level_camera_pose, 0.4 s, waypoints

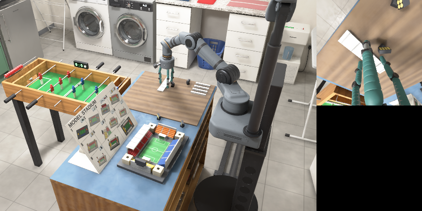R 66 1151 1812, 0 100 0, 93 0 -37, 77. Base. Camera 1173, 0 60 80, 100 -1 0
R517788703500600500593500463077 B500500500

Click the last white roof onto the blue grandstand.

R516788703500600500593500463054
